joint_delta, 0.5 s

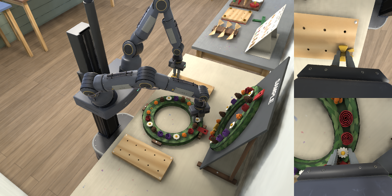R joints -22 78 0 46 -21 65 77, 608 45 40, 1 0 -100, 70 71 1, 33. L joints 3 27 -28 126 -15 21 76, 320 341 49, 0 0 -100, -100 0 0, 17. Torso joints 533. Base. Camera 826 -769 1105, -39 56 -73, 85 53 -5

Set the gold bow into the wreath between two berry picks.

R499495499508500497501516 L472432497502467568530483 T499 B500500500
